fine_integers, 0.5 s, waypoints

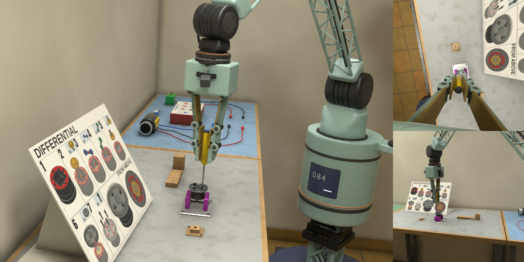R 858 -16 170, 0 0 -100, 33 -94 0, 21. Base. Camera 1839 758 584, -74 -61 -28, -65 76 7
85812,-1563,16955,-30941,-5314,-43,2069,0,0,0

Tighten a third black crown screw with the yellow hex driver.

85775,-1632,16986,-26417,-16939,-33,3,1,4,2
